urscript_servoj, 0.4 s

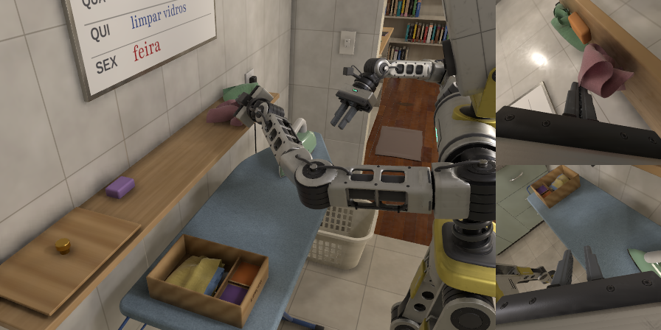R joints 117 95 -106 135 -69 53 -20, 361 -221 1138, 41 62 -67, 84 -55 0, 20. L joints 80 3 -74 63 44 -19 -107, 654 -163 1203, 67 -74 -13, 48 56 -68, 2. Torso joints 484. Base. Camera 236 941 1653, 30 -81 -50, -94 -33 -2
servoj([2.0440, 1.6512, -1.8558, 2.3501, -1.2108, 0.9273, -0.3457]) # right
rq_move(208) # right
servoj([1.3972, 0.0540, -1.2900, 1.0985, 0.7734, -0.3306, -1.8721]) # left
rq_move(251) # left
set_torso([0.484])
set_base([0.000, 0.000, 0.0000])

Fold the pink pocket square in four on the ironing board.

servoj([1.4202, 0.1004, -1.2229, 1.2269, 0.7199, -0.4852, -1.7837]) # left
rq_move(255) # left
